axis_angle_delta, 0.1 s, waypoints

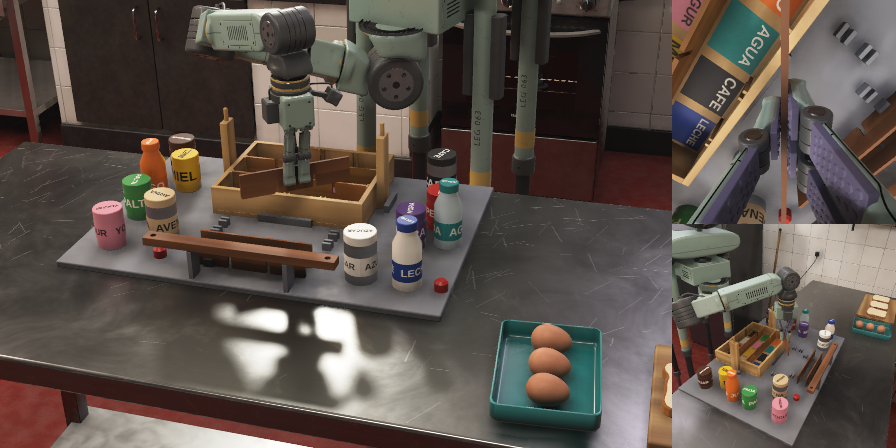R 634 43 998, 1 0 -100, 62 79 1, 3. Base. Camera 1924 971 1738, -74 -49 -47, -54 84 -3

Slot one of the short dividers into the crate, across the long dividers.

position: -3.6 0.2 0.4; rotation: 0.00 0.02 1.00 17.2; gripper: 0.0
base: 0.0 0.0 0.0
